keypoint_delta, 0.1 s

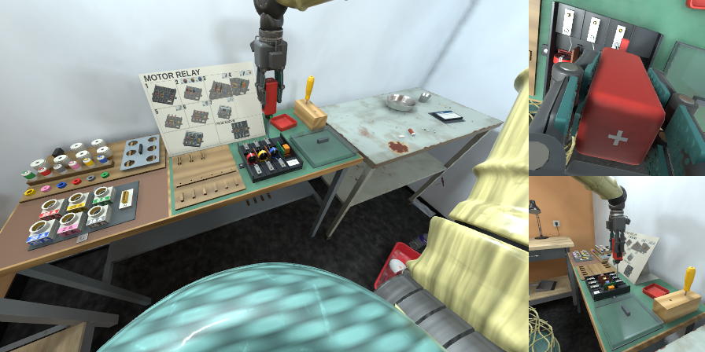R 17 253 587, 0 100 1, 94 0 35, 42. Camera 482, 0 74 67, 100 0 0

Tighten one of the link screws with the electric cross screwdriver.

R499503499508500501490500495
